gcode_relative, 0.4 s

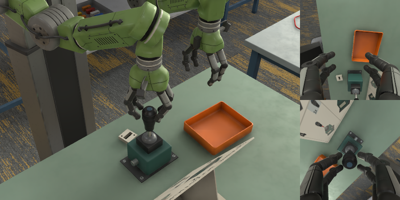R 460 -173 191, 0 0 -100, -92 -39 0, 36, tips 18 -26 147, 18 26 147, -18 26 147, -18 -26 147. L 486 70 181, 0 0 -100, 97 -26 0, 75, tips 18 45 147, 18 -45 147, -18 -45 147, -18 45 147. Base. Camera 854 -740 827, -43 62 -65, 82 57 0

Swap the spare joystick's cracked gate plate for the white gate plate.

T1 G91 G1 X-0.3 Y0.4 Z0.0 A0.0 B0.0 C-43.9 S36.6
T2 G91 G1 X0.0 Y0.0 Z0.0 A0.0 B0.0 C0.0 S75.3
